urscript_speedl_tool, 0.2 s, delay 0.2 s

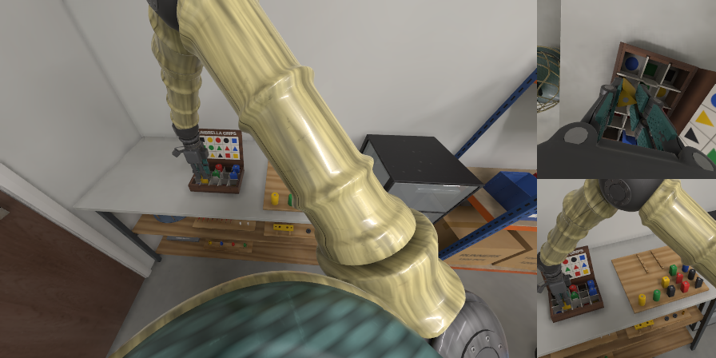R -298 563 587, 0 100 0, 8 0 100, 24. Base. Head -24 46. Camera 662, 0 72 70, 100 0 0

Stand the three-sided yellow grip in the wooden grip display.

speedl(in_tool([0.001, 0.000, 0.041, 0.00, 0.00, 0.00]), a=5)
rq_move(214)
set_base([0.000, 0.000, 0.00])
set_head([0.00, 0.00])
